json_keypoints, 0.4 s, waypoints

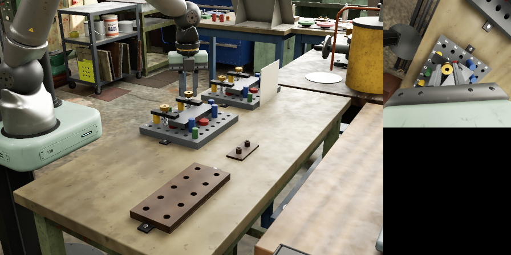R 395 304 81, 0 0 -100, 79 61 0, 26. Base. Camera 1055 -666 483, -51 76 -40, 83 55 -2
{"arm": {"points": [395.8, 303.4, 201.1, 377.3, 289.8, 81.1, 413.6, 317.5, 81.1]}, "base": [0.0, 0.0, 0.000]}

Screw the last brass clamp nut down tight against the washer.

{"arm": {"points": [396.3, 303.6, 201.0, 386.5, 306.5, 81.1, 405.9, 301.7, 81.0]}, "base": [0.0, 0.1, 0.000]}
